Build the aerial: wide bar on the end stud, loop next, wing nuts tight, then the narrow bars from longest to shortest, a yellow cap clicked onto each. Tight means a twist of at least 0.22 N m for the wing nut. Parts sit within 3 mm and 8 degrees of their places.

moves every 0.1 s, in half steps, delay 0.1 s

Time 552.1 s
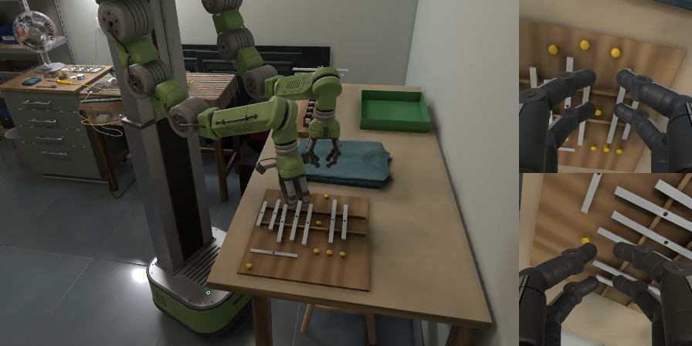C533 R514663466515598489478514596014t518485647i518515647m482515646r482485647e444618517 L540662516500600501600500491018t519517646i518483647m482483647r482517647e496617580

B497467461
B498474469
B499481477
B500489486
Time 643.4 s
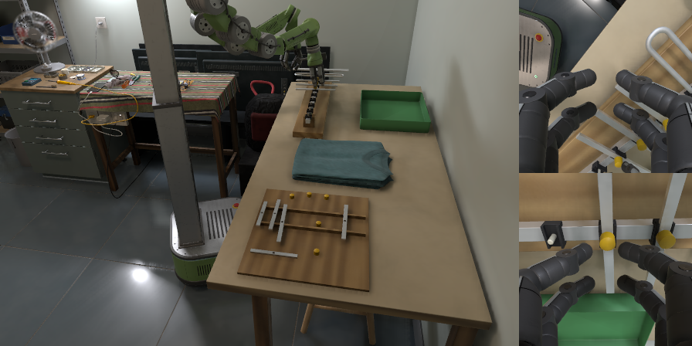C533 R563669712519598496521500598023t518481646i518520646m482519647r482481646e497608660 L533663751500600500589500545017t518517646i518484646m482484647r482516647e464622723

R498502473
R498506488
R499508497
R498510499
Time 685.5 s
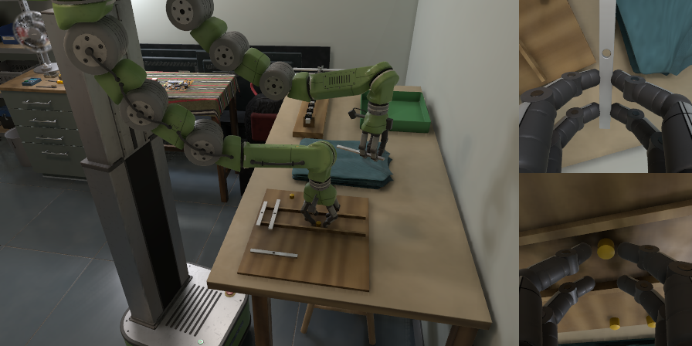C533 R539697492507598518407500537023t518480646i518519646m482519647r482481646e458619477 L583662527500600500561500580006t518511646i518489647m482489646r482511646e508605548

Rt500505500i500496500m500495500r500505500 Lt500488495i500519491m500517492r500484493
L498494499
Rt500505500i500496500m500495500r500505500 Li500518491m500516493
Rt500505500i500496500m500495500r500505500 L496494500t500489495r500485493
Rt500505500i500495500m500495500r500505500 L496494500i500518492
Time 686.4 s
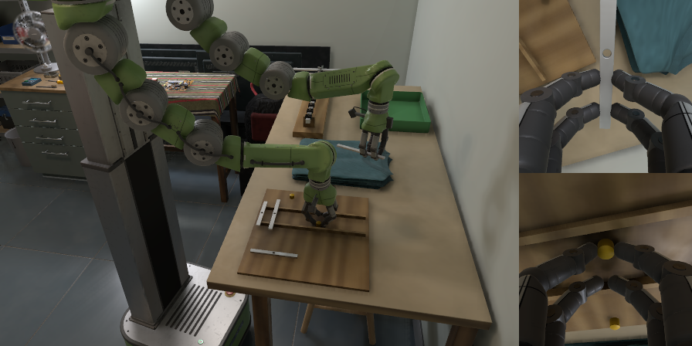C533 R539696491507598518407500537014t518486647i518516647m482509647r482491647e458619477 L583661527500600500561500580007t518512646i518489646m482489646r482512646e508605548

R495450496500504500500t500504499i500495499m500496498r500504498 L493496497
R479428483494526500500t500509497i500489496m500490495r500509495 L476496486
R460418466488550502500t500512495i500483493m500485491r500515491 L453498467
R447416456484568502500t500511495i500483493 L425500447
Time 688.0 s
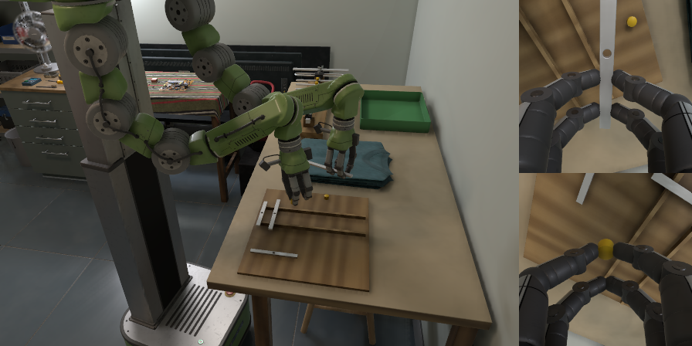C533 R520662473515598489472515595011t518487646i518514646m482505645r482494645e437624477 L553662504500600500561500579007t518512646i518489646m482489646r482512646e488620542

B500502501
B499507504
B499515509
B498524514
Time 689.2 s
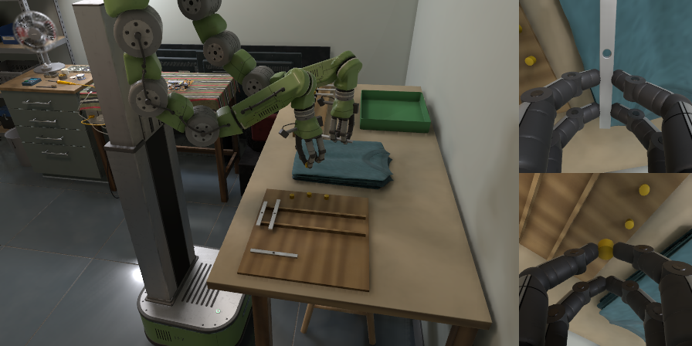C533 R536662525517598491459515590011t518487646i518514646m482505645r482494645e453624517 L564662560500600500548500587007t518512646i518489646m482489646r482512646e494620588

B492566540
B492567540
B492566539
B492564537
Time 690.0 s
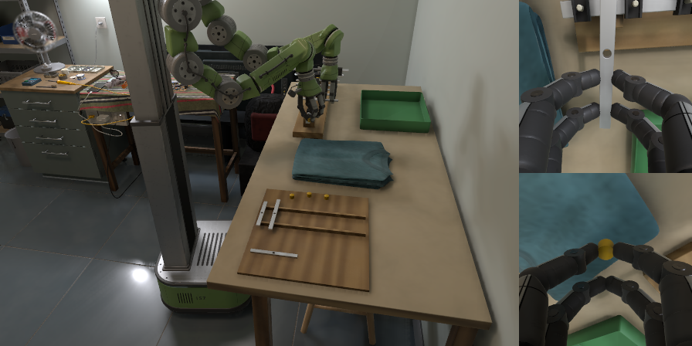C533 R544662606518598495440516579011t518487646i518514646m482505645r482494645e465624579 L564662647500600499528501596007t518512646i518489646m482489646r482512646e490620658

B496539523
B497532519
B497524514
B498516509
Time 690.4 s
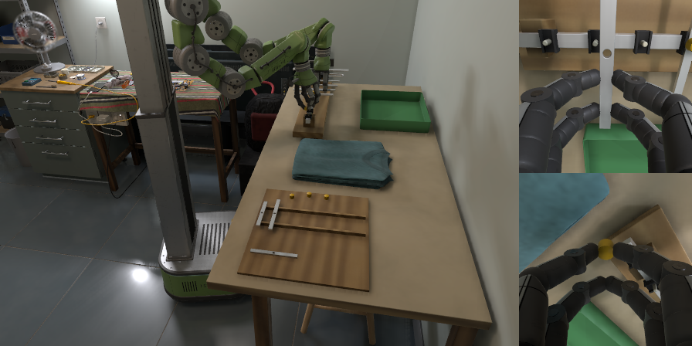C533 R543662632519598496435516574011t518487646i518514646m482505645r482494645e466624599 L560662673500600499522501598007t518512646i518489646m482489646r482512646e486620679

B500507504
hold
hold
hold
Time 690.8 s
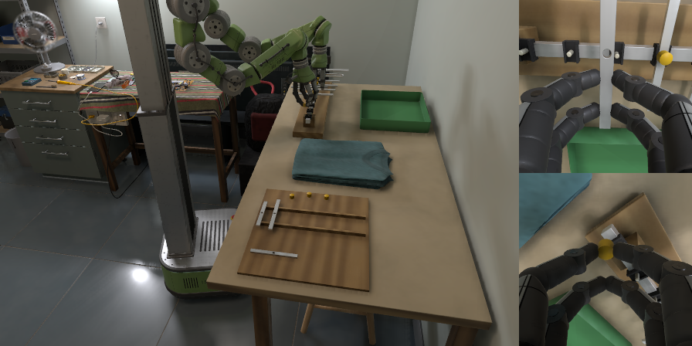C533 R543662638519598496434515573011t518487646i518514646m482505645r482494645e466624604 L559662680500600499520501598007t518512646i518489646m482489646r482512646e484620684

hold
hold
L505518509499500502500
L516538513501500503500
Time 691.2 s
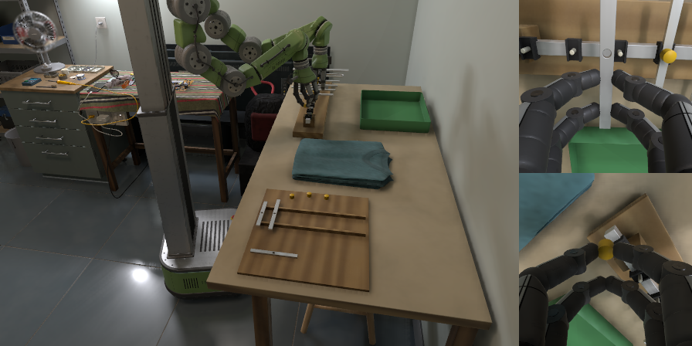C533 R543662637519598497434515573011t518487646i518514646m482505645r482494645e467624604 L559662679500600500520500598007t518512646i518489646m482489646r482512646e484620684

L521546513501502503500
L518540510501502503500
L508524506
L501508503
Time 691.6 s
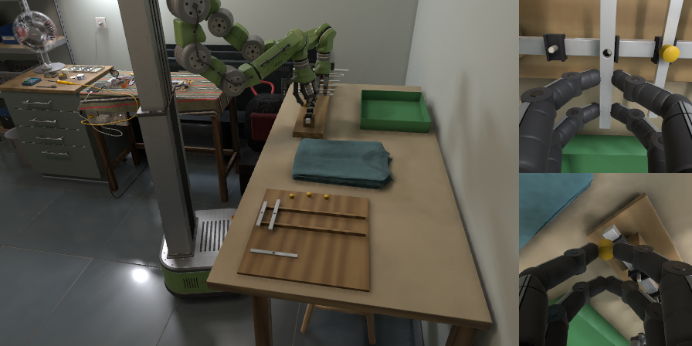C533 R543662637519598496434515573011t518487646i518514646m482505645r482494645e467624604 L563671682497600500521500598007t518512646i518489646m482489646r482512646e488618685

hold
hold
L497508501
L497518501502500501500
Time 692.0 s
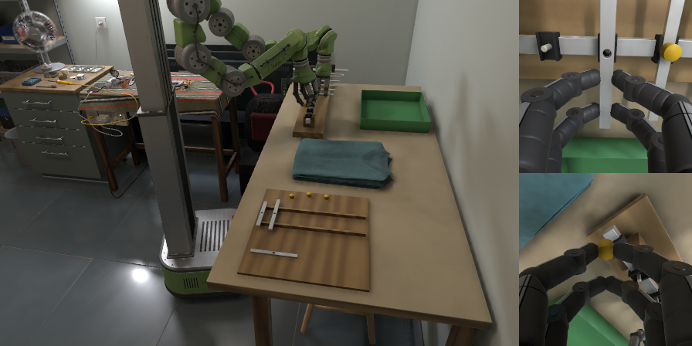C533 R543662637519598496434515573011t518487646i518514646m482505645r482494645e466624604 L563672682498600500521500598007t518512646i518489646m482489646r482512646e488619685

L498524499
L499520497
L498516499
Rt500512495i500485494 L497508501
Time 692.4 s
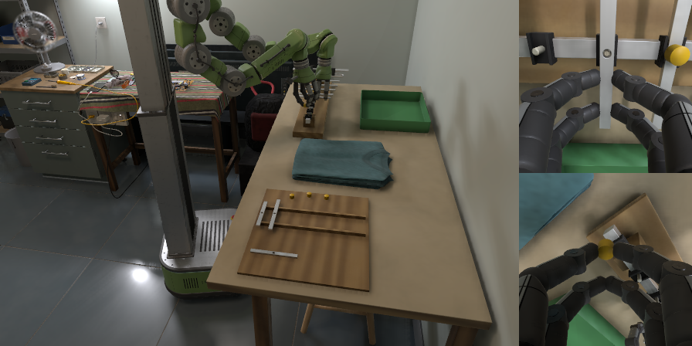C533 R543662637519598496434515573011t518487646i518514646m482505645r482494645e467624604 L564676682497600501521500598007t518512646i518489646m482489646r482512646e488619685

L497502503
hold
hold
Lt500491496i500513495m500511495r500489496
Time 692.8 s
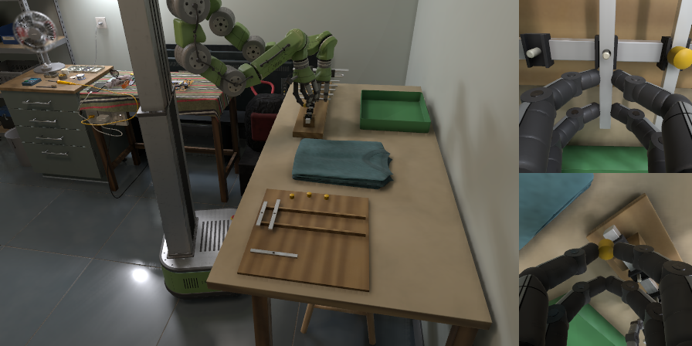C533 R543662637519598496434515573011t518488646i518514646m482505645r482494645e466624604 L563678682497600501521500598007t518511646i518489646m482489646r482512646e488619685

L497496501t500497499i500504499m500504499r500496499
Lt500501500i500499500m500499500r500501500
L497492501m500499500r500501500
L496472500t500502500i500499500m500498500r500502500
L493452506500504500500t500503500i500499500m500498500r500502500
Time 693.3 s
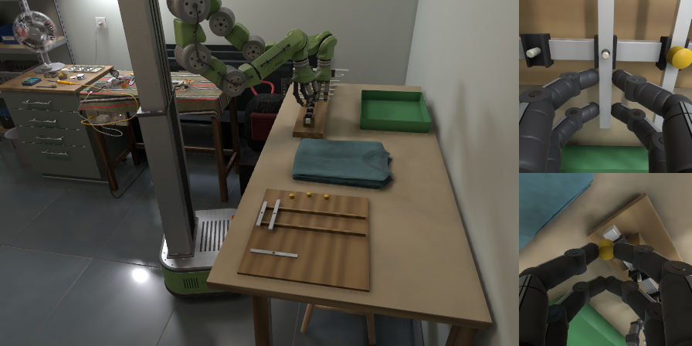C533 R543662637519598496434515573011t518488646i518514646m482505645r482494645e467624604 L563677683497600501521500598010t518513647i518486647m482487646r482513647e488619685

L475450535498522499500t500503500i500498500m500497500r500503500
R498500504500502500500 L452462569498540499500i500497500r500502500
R505502524503514499500 L434474592498552499500t500501500i500497499
R512504548505528498500 L430480601500558500500t500501500m500499500
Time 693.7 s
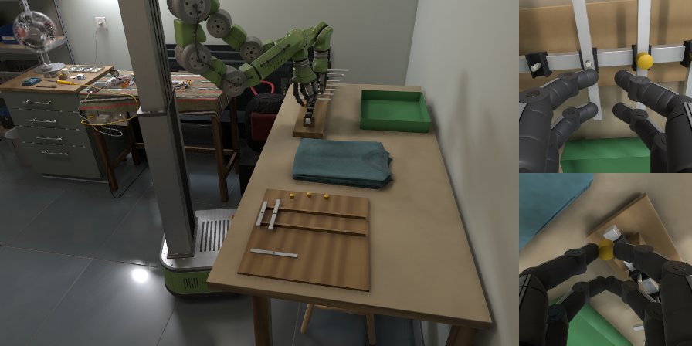C533 R543663637518598496434515574011t518488646i518514646m482505645r482494645e467624604 L559669690498600501535500594015t518516647i518485647m482485646r482516647e484621689

R523508579508544497500 L428484604500560500500m500499500
R532512600510558498500 L431486603500560500500r500501500
R537514613512566496500 L433486600500558500500
R538514618515568495500 L436486592500556500500
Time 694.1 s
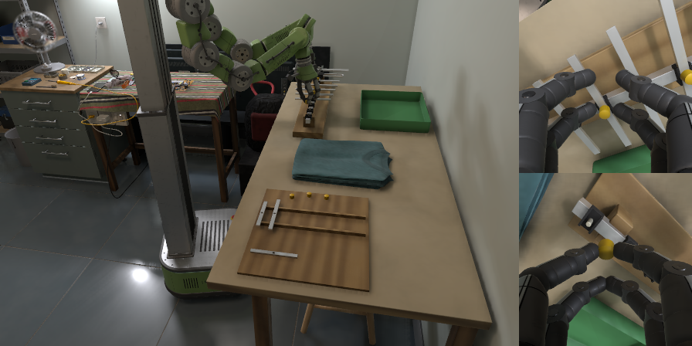C533 R548665652518598495458512590011t518488646i518514646m482505645r482494645e474622613 L545665710500600500569500572018t518517647i518483646m482483646r482516647e472624696

R535512614515566495500 L448488572502544501500
R532510606515562495500 L462490549502530501500
R524508584512550496500 L479494524501516503500
R517504557510536496500 L491498507
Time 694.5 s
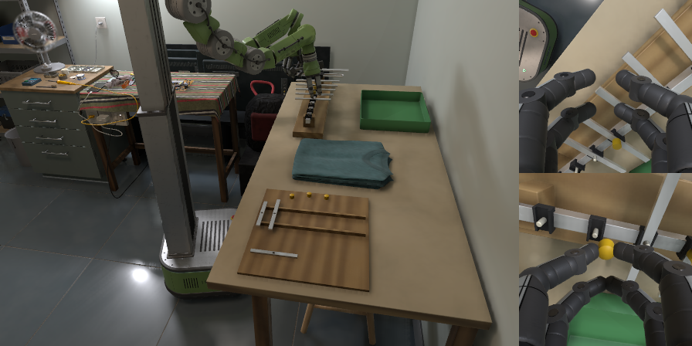C533 R556668676518598495504505600010t518488646i518514646m482505645r482494645e486611629 L534663726501600500588499547018t518517647i518483646m482483646r482517647e465624700

R508502527508520497500
R501500509
hold
hold
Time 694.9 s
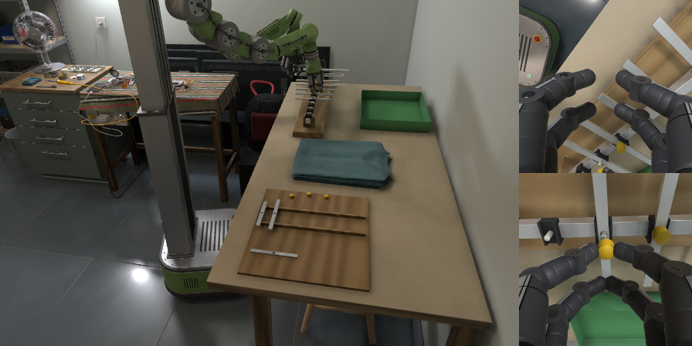C533 R558669684518598496521500598010t518488646i518514646m482505645r482494645e489605634 L534663727500600500589500545018t518517647i518483646m482483646r482517647e465623700

hold
R499498497
L501498498
R500496496
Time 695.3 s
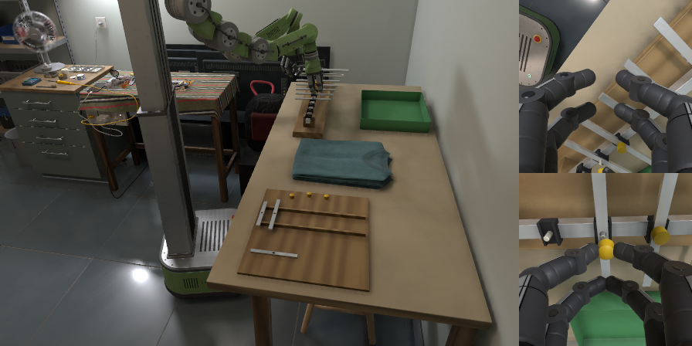C533 R558669684519598496521500598010t518488646i518514646m482505645r482494645e489605634 L533663727500600500589500545018t518517647i518483646m482483646r482517647e465623700

hold
hold
hold
hold
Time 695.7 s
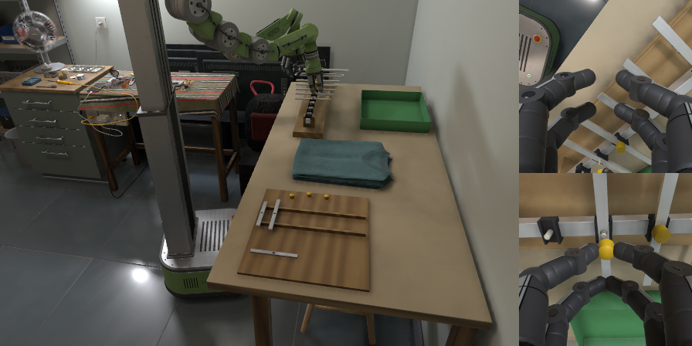C533 R558669684519598496521500598010t518488646i518514646m482505645r482494645e489605634 L534663727500600500589500545018t518517647i518483646m482483646r482517647e465623700

R493508495
R490518494
R492516494
R497504497500500500500
hold
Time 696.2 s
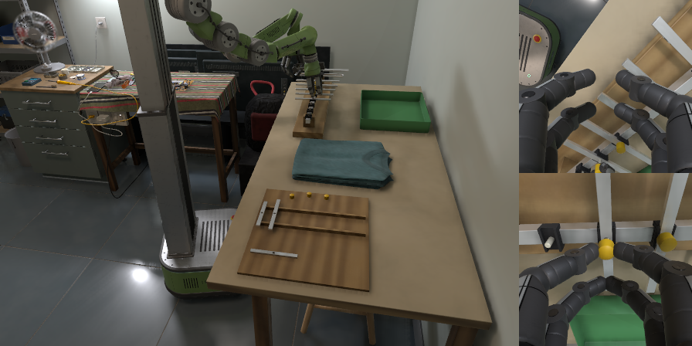C533 R557671683519598496521500598010t518488646i518514646m482505645r482494645e488607633 L534663727500600500589500545018t518517647i518483646m482483646r482517647e465623700

hold
R496498498
R496500498t500512494i500483493m500484492r500515492
R496506498
R499508497
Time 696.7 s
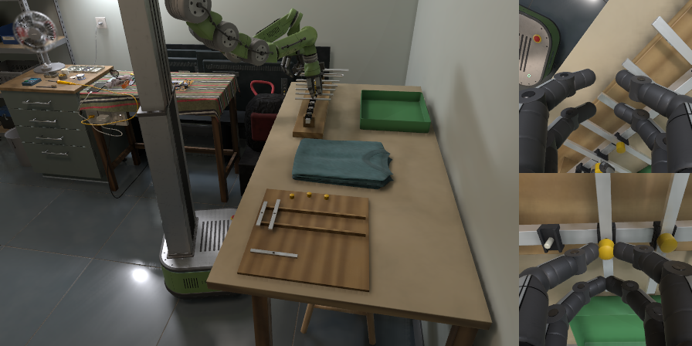C533 R557672683519598496521500598010t518488646i518514646m482505645r482494645e488607633 L534663727500600500589500545018t518517647i518483646m482483646r482517647e465623700

R497506497
R497502497
hold
hold
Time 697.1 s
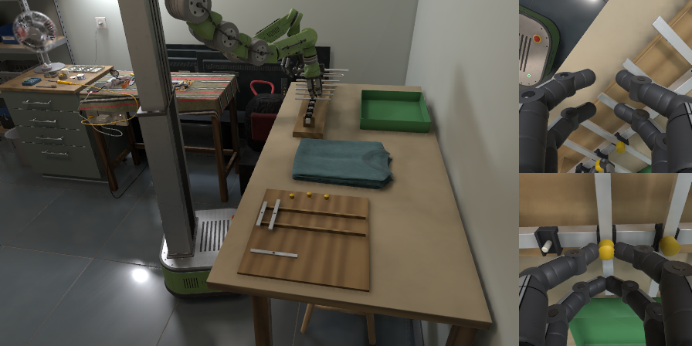C533 R557673683519598496521500598010t518488646i518514646m482505645r482494645e488607633 L534663727500600500589500545018t518517647i518483646m482483646r482517647e465623700

hold
hold
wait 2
Rt500506497i500491497m500492496r500508496
Rt499500500i500499500m500499500r500501500
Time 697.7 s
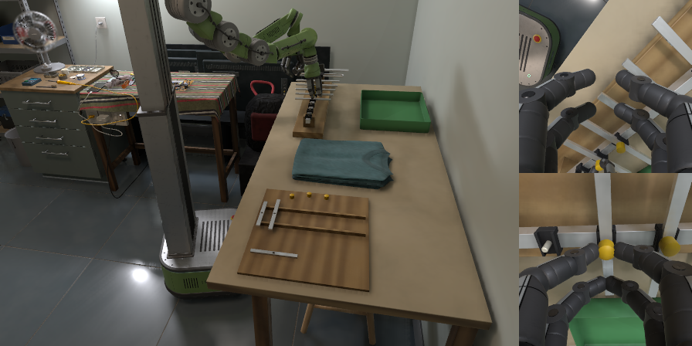C533 R557673683519598496521500598010t518488646i518514646m482505645r482494645e488607633 L534663727500600500589500545018t518517647i518483646m482483646r482517647e465623700

Rt500499500i500501500m500501500r500499500
R497500497t500499500i500501500m500502500r500499500
Rt501498500i500502500r500498500
R497498497t500497500i500502500m500502500r500498500
